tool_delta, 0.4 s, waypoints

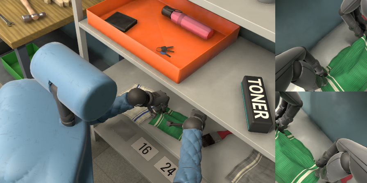R 251 1034 776, 7 99 15, 40 -17 90, 0, tips 16 38 124, 24 50 125, 6 49 125, -13 48 121. L 125 1034 867, 13 98 12, -73 18 -66, 0, tips 17 -37 124, 24 -51 125, 6 -48 125, -13 -47 121. Camera 1087, 1 73 69, 100 -2 0

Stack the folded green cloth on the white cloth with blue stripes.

R510536450452503493500t505537481i498478489m500489494r500500500 L479467449552505512501t505464481i498522489m500511494r500500500
